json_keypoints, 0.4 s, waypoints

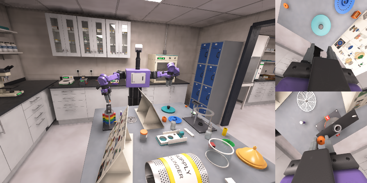R 626 -361 215, 7 20 -98, 94 -35 0, 26. L 449 300 311, -1 0 -100, 50 -87 0, 44. Base. Camera 1646 -267 646, -93 16 -32, 16 99 4
{"right": {"points": [617.7, -384.8, 332.1, 604.5, -353.3, 214.8, 648.0, -369.3, 214.7]}, "left": {"points": [450.3, 299.6, 431.5, 465.5, 271.7, 311.3, 433.3, 327.5, 311.6]}, "base": [0.0, 0.0, 0.000]}

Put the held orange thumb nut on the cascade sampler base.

{"right": {"points": [616.9, -387.1, 320.6, 607.7, -357.0, 203.3, 642.9, -370.0, 203.2]}, "left": {"points": [450.2, 299.6, 431.5, 465.4, 271.7, 311.4, 433.3, 327.5, 311.7]}}
